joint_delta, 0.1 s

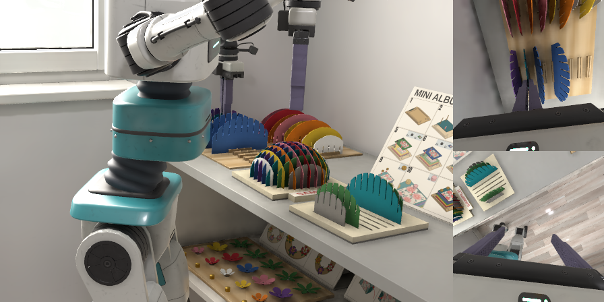R joints 116 52 -83 122 119 -104 74, 329 -200 325, 0 0 -100, 0 -100 0, 128. L joints 91 129 -98 94 89 -82 0, 109 681 106, 1 0 -100, 57 -82 0, 4. Torso joints 385. Base. Camera 334 -1607 573, -9 96 -25, 99 11 4

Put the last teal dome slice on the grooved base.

L500500500500500500500496 B500500500
